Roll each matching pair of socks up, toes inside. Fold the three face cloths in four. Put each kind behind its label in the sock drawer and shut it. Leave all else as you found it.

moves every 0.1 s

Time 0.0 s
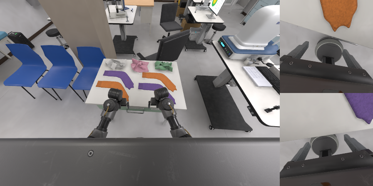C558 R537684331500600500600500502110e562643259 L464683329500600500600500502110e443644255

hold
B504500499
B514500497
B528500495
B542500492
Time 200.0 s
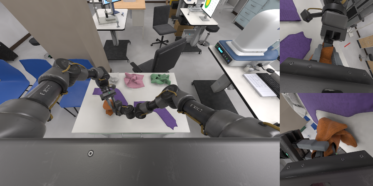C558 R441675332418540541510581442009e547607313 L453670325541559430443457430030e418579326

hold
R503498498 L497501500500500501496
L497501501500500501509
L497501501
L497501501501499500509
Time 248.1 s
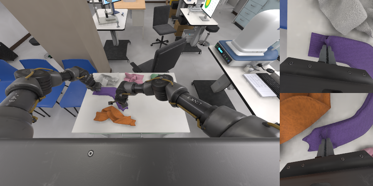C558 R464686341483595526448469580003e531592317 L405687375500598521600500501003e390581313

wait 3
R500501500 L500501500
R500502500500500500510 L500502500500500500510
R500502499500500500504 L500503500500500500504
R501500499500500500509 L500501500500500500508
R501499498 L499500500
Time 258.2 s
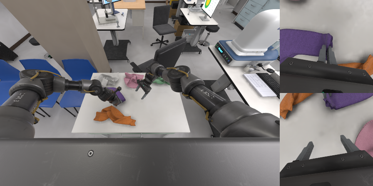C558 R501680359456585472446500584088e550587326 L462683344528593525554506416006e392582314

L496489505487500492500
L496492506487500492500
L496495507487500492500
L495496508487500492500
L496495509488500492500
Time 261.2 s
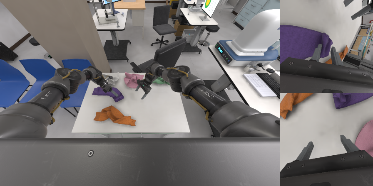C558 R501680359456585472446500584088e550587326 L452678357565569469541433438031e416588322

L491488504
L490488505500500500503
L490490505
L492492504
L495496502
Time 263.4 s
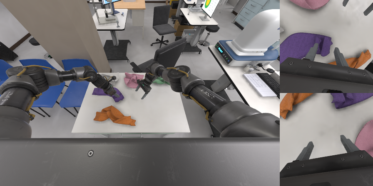C558 R501679359456585472446500584088e550587326 L455672355535593512554491416053e388577314

L507506488515500511500
L507508489515500510500
L505509492516500510500
L503511495515500510503
L500515497511500508500
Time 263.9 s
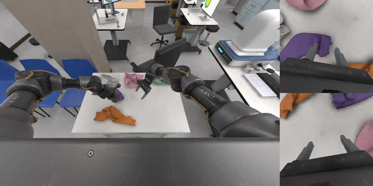C558 R501679359456585472446500584088e550587326 L458676350518592536553522418056e390582313

L499519501507500504500e508512499
L498521501e506511498
L499518502e505510498
L499512501500500500500
hold
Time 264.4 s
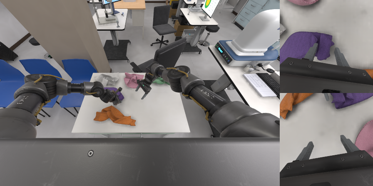C558 R501680359456585472446500584088e550587326 L457684351515591539552526419056e393587312

L500500500
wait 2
L500501500
L500503500
L500505500
L500505500
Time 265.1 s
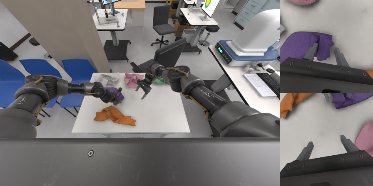C558 R501680359456585472446500584088e550587326 L457685351516591539552526419056e393588312

L500504500
hold
L500500500
hold
hold
hold
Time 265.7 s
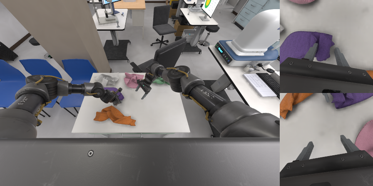C558 R501680359456585472446500584088e550587326 L457686351516591539552526419056e393588312

hold
hold
L500500500500500500497
L501501500498500499500
L500502501496500498495
hold
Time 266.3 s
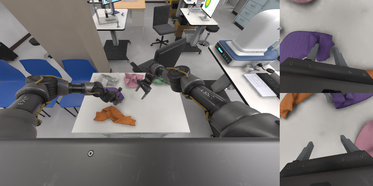C558 R501680359456585472446500584088e550587326 L457687351517591537553523418047e393588312

L499501502499500500493
L498500503502500501500
L498500503503500502494
L498500503504500502500
L498500503505500503494
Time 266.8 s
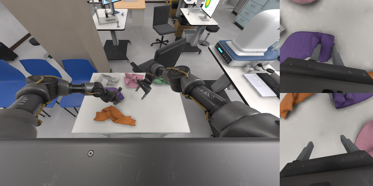C558 R501680359456585472446500584088e550587326 L456687353515590540552527419029e393588312

L498501504506500503500
L498501504506500504495
L498501505507500505500
L498500504509500506495
L498500504509500506500
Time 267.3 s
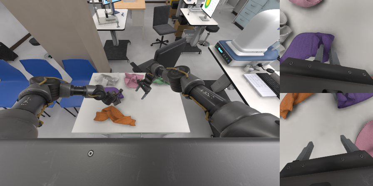C558 R501680359456585472446500584088e550587326 L455687354508586551549541423019e394590312

L498500503509500505494
L498500503510500505500
L498499502509500505494
L499499502507500505494
L499499503505500503500
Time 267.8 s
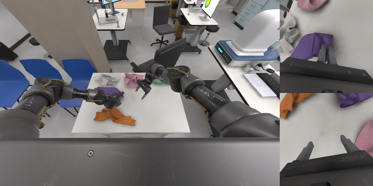C558 R501680359456585472446500584088e550587326 L454686356501579562545555430008e396593312

hold
hold
hold
L500500500
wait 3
L500500500
hold
hold
L500498500498499499500
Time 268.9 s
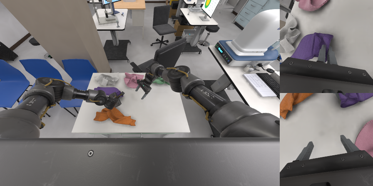C558 R501680359456585472446500584088e550587326 L454686356500578563545556430008e397593312

L499495501495499497500
L498492501491499494500
L498490502489499493500
L498489502488499492500
L498490502488499492500
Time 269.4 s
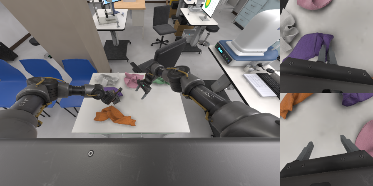C558 R501680359456585472446500584088e550587326 L454683357507586551551541424008e392589311

L498490502487499492500
L498490503487499492500
L498491504487499492500
L498492503488499492500
L498493504490499493500
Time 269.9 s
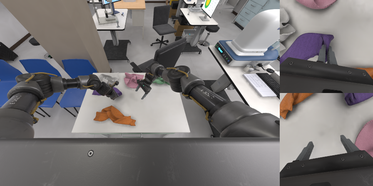C558 R501680359456585472446500584088e550587326 L452678358519593533556517419007e389584311

L499495503493499495500
L500498501496500498500
L500499500498500499500
hold
L500500500
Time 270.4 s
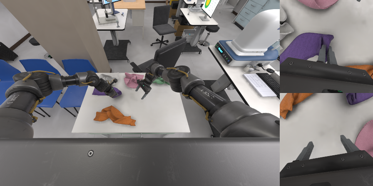C558 R501680359456585472446500584088e550587326 L452677359523594526557508418007e389583312

hold
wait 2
L499499501498498499500
L497499502496497497500
L494499503494495494500
L491499503492493493500e496496499
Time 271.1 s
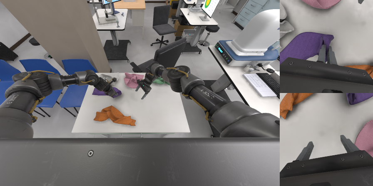C558 R501680359456585472446500584088e550587326 L451677360526594523561502421007e388583311

L491499503491492492500
L492498504490492492500
L492499504490492492500
L492499505490492492500
L492500506491493491500
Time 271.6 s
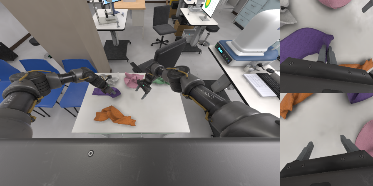C558 R501680359456585472446500584088e550587326 L447677362537592512570481431007e387582311

L492500506491493490500
L492501506491493490500
L493503506491493490500
L494505507492494490500
L494505507492494490500
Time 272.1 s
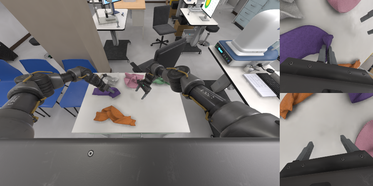C558 R501680359456585472446500584088e550587326 L443678365552586503572459444007e390585311

L494506506492494490500
L494507505492494490500
L494509505492495489500
L495509506493495489500
L497509505494496491500
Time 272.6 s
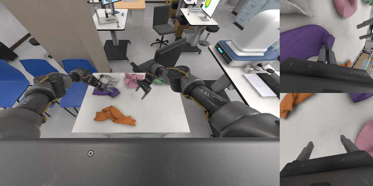C558 R501680359456585472446500584088e550587326 L440681368567575498567439457007e401591315

L497506503495497493500
hold
hold
hold
L500500500
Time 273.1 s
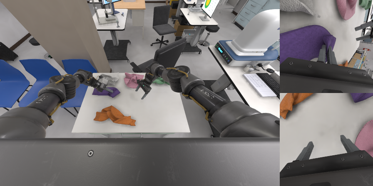C558 R501680359456585472446500584088e550587326 L439683368571570497564433461007e410594317

hold
hold
hold
hold
L500502500
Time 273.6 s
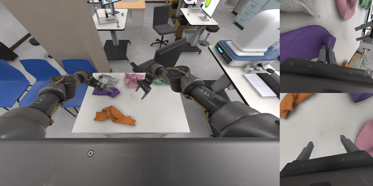C558 R501680359456585472446500584088e550587326 L439683368571570497564433461007e410594317

L500503500500500500519
L503501498
L505495497500499500521
L504490497
L501488498500500500507
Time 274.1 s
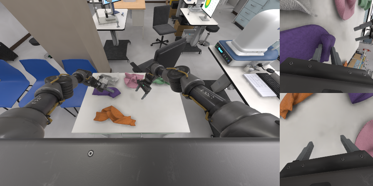C558 R501680359456585472446500584088e550587326 L440681367571570497564433462029e407593316

L497488499
L495488500
L492487500
L490487499
L489489499
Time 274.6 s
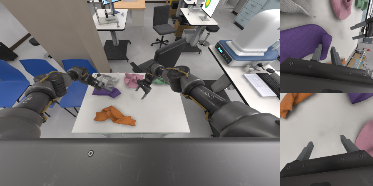C558 R501680359456585472446500584088e550587326 L437675367571570497564434462029e400589315

L490492500500500499503
L494495500
L498498500500500500500
hold
hold
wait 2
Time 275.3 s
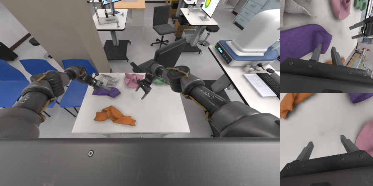C558 R501680359456585472446500584088e550587326 L435674367571570497564433462032e398588315

hold
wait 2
L503499500502501503500
L505497500504502506506
L507494501506503510500
L508492502508504513511
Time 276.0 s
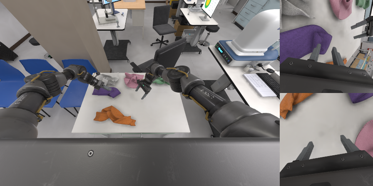C558 R501680359456585472446500584088e550587326 L436673367568574498567438458037e394586313

L509492503509504515500
L509494503510504515505
L509496503510505514500
L509497502510505514500
L509499502510505514500
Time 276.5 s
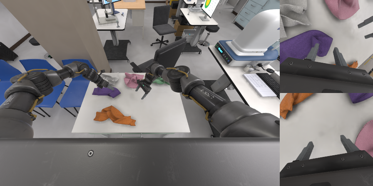C558 R501680359456585472446500584088e550587326 L440671369547588507575463445048e388582312

L509501500510504514503
L510503495510505514500
L512505491510505513500
L512506488511505513500
L511508486511505513500
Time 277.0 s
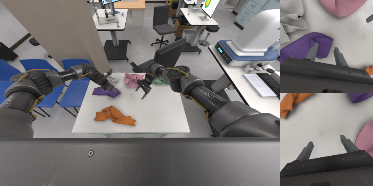C558 R501680359456585472446500584088e550587326 L446672367525595521575495435051e388582312

L508510488511506513500
L505511491510505512500
L503515495508504509500
L501519498505502506500
L499521501
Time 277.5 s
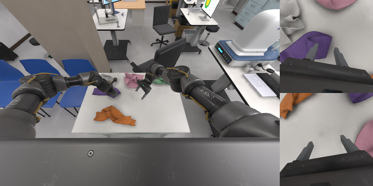C558 R501680359456585472446500584088e550587326 L448679363510594534569518430051e392587312

L498518501
L498511501
L500504500
hold
hold
hold
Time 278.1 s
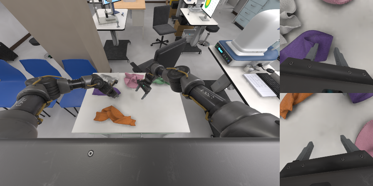C558 R501680359456585472446500584088e550587326 L448684363509593534569519430051e393590311

L500500500
L500502500
L500504500
L500506499
L500505499
L500506499
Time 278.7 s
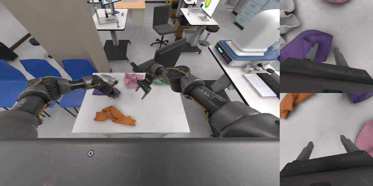C558 R501680359456585472446500584088e550587326 L448686363509593534569519430051e394591311

L500506500
L500506500
L500505500
L500500500500500500503
L500500500500500500503
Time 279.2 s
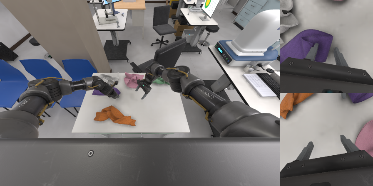C558 R501680359456585472446500584088e550587326 L448687364509593535569519430051e394592311

hold
hold
hold
hold
hold
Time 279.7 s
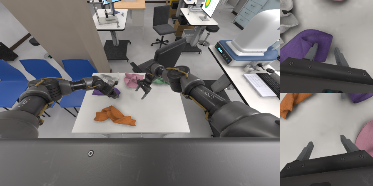C558 R501680359456585472446500584088e550587326 L448687363509593535569519430054e394592311

L500501500498500498497
L500502501497500497495
L499502501497500496500
L499502501498500497494
L498502502499500499500
